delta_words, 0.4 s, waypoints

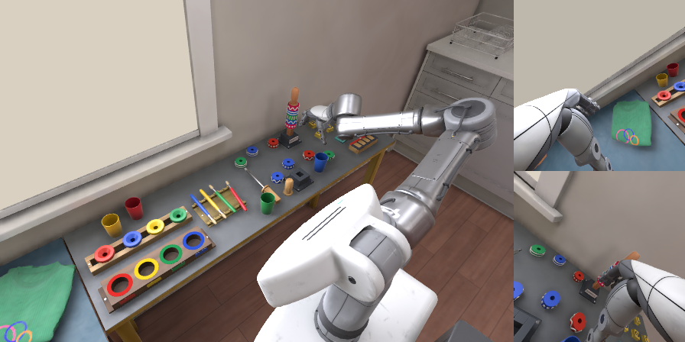R 239 722 987, 1 99 17, -57 -13 81, 104, tips 9 -10 133, 25 112 135, 6 113 135, -11 113 131. L -514 556 228, 0 100 0, 71 0 -70, 104, tips 9 10 133, 25 -112 135, 7 -113 135, -11 -113 131. Base. Camera 895, 2 69 73, 100 -3 0

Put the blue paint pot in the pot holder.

R right 50 down 20 near 20 tipnear 10 cw 17 tipleft 2t500500500i500500500m500500500r500499500 L right 0 tipaway 0 B500500500
